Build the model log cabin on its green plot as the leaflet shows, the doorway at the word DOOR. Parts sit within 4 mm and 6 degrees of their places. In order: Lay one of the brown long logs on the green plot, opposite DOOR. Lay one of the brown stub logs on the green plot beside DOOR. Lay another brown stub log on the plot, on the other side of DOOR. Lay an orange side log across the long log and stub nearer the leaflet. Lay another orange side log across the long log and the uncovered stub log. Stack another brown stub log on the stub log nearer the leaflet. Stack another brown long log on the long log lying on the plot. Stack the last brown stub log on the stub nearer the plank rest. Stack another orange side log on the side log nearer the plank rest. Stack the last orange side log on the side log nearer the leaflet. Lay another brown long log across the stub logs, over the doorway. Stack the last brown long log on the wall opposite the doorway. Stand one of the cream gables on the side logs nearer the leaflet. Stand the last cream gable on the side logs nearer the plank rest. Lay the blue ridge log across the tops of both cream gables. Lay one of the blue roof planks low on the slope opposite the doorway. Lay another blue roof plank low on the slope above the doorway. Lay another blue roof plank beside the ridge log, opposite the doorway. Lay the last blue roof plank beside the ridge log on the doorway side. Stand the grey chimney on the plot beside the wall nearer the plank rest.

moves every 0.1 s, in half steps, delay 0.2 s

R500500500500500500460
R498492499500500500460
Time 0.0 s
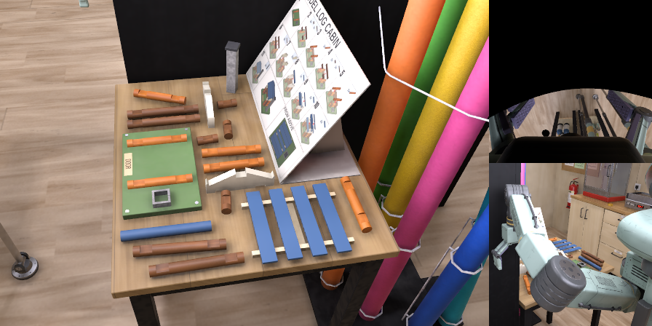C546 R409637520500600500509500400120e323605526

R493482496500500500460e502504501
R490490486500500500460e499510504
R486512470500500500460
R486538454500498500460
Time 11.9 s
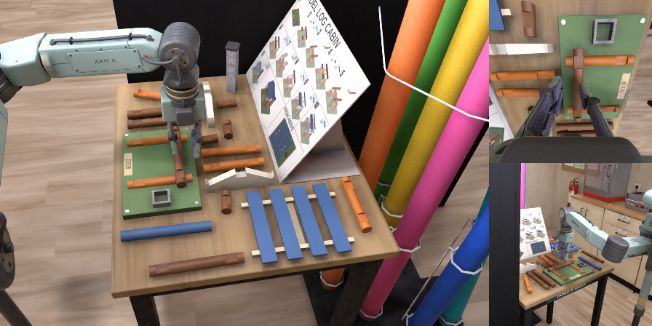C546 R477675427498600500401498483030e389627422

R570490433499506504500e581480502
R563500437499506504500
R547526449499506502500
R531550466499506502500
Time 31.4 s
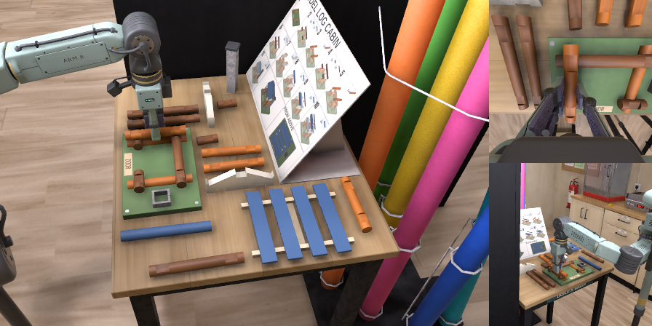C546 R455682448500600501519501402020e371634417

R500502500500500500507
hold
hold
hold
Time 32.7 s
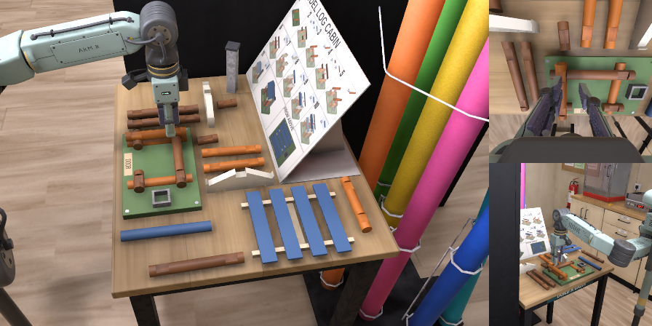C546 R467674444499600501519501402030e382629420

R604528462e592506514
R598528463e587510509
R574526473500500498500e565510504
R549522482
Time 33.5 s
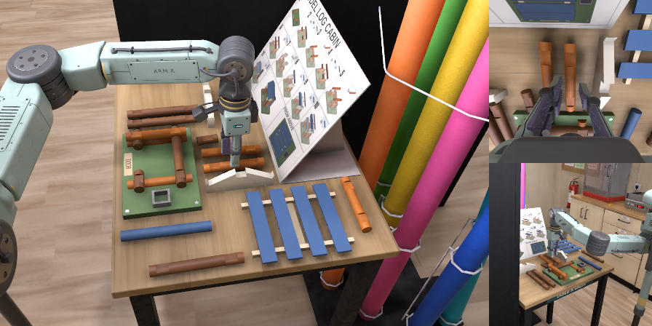C546 R501683431500600501520501402030e412631425

R500514500
R500528500498498500500
R500534500
R500530500
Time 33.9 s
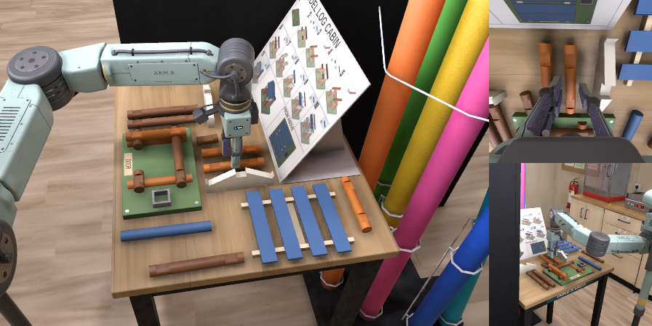C546 R501685432500600500520500402030e412632425

R500518500
hold
hold
R500500500500500500470
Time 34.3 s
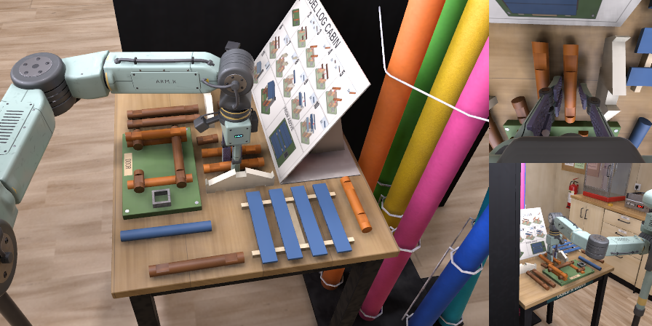C546 R501690432500600500521500402030e412635425

hold
hold
hold
hold
hold
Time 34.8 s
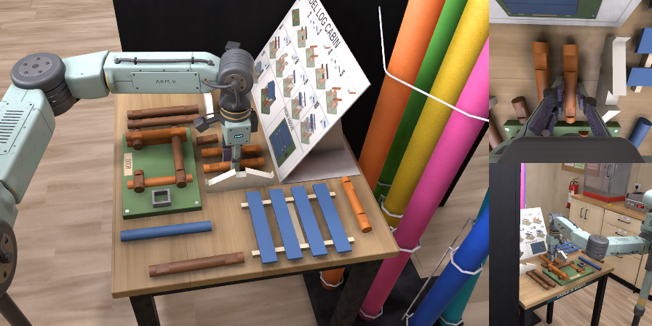C546 R501690432500600500521500402021e412636425

hold
hold
R500496500
R498480500
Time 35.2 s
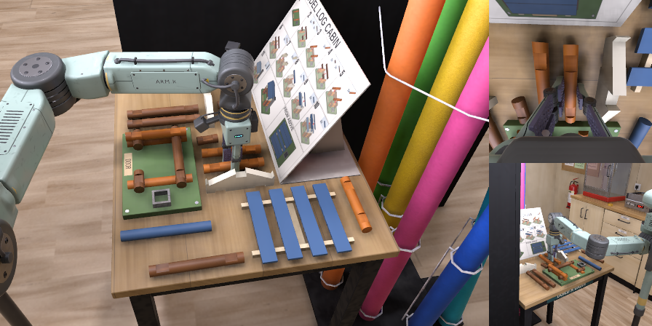C546 R501690432500600500521500402020e412636425

R493462498
R473448490e472466497
R448440480500502500500
R423450472
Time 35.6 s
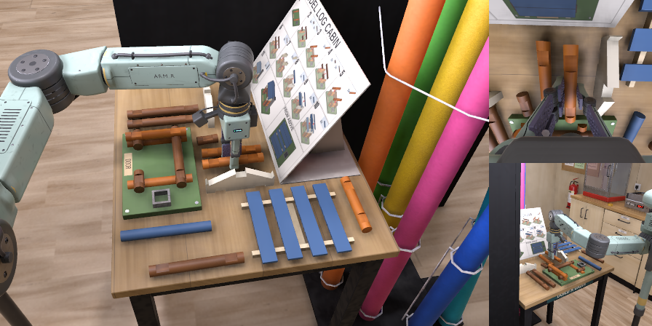C546 R501686431500600500521500402020e411634425

R409466465
R402482463e405494484
R400492461499502502500e402496479
R402502463e407506476
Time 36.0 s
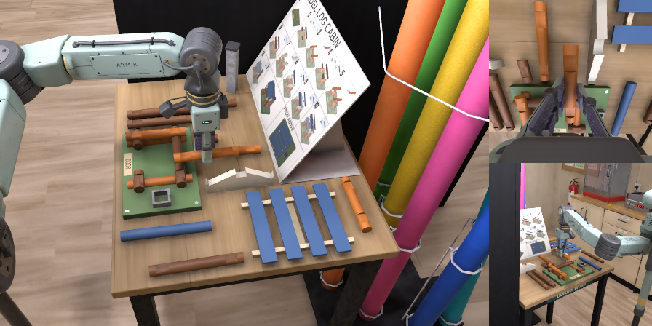C546 R484676425501600501520500402020e397629424

R409510465e415514474
R438520476e441514480
R464528486
R486520495
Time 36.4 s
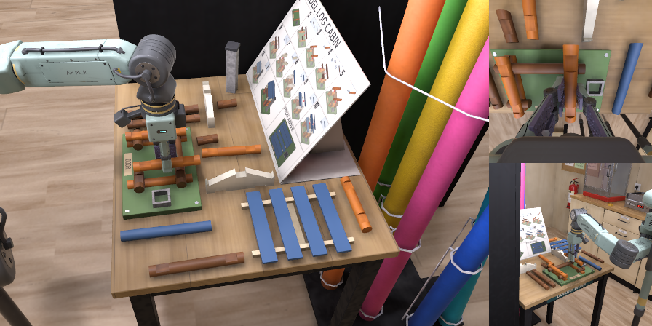C546 R464676417500600501519501402020e377630419

R498508499
R500500500500502500500
hold
R500500500
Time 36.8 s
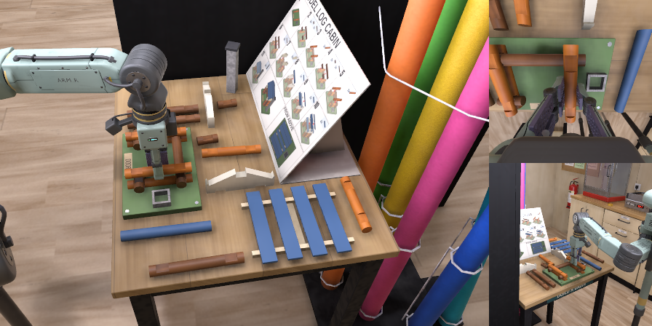C546 R461680416499600500519500402020e372632417

R500502500
R500508500
R500514500502498500500
R500516500
R500514500502500500500
